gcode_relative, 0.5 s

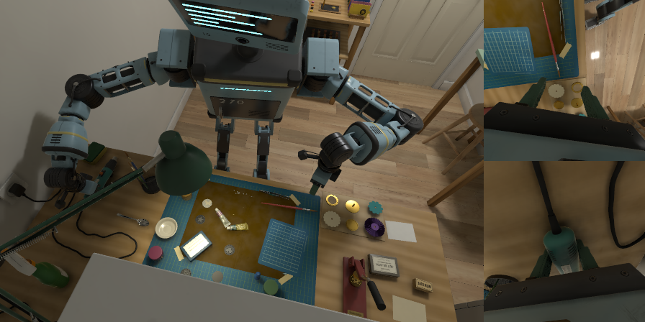R 408 -571 776, -27 5 -96, -19 -98 1, 45. L 394 274 934, 0 0 -100, -86 50 0, 68. Base. Camera 880 13 1760, -56 -1 -83, -6 100 3

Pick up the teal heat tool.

T1 G91 G1 X6.1 Y-2.1 Z42.0 A-0.1 B-0.2 C-3.1 S34.7
